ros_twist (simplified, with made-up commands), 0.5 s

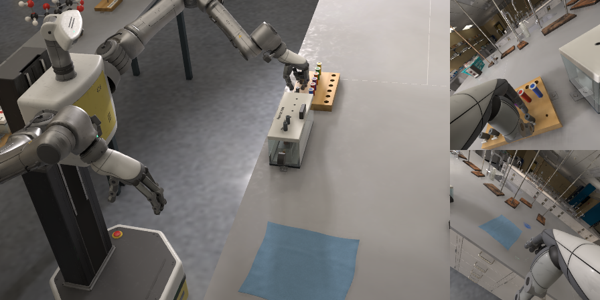R 520 -498 303, 0 0 -100, 100 0 0, 104, tips 9 -10 133, 25 112 135, 7 113 135, -11 113 131. L 717 417 59, 0 0 -100, -97 -23 0, 11, tips 15 -31 134, 17 -70 136, 7 -47 80, -11 -43 71. Base. Camera 1076 -1348 1184, -28 74 -61, 95 28 -9

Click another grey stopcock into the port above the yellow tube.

right_twist: {linear: {x: 0.000, y: 0.000, z: 0.000}, angular: {x: 0.00, y: 0.00, z: 0.00}}
right_gripper: {position: 0.104}
right_thumb: {thumb_x: 0.000, thumb_y: 0.000, thumb_z: 0.000}
right_index: {index_x: 0.000, index_y: 0.000, index_z: 0.000}
right_middle: {middle_x: 0.000, middle_y: 0.000, middle_z: 0.000}
right_ring: {ring_x: 0.000, ring_y: 0.000, ring_z: 0.000}
left_twist: {linear: {x: 0.001, y: -0.004, z: -0.003}, angular: {x: 0.00, y: 0.00, z: 0.00}}
left_gripper: {position: 0.003}
left_thumb: {thumb_x: 0.002, thumb_y: -0.010, thumb_z: 0.000}
left_index: {index_x: 0.001, index_y: 0.014, index_z: 0.000}
left_middle: {middle_x: 0.000, middle_y: 0.000, middle_z: 0.000}
left_ring: {ring_x: 0.000, ring_y: 0.000, ring_z: 0.000}
cmd_vel: {linear: {x: 0.000, y: 0.000}, angular: {z: 0.000}}
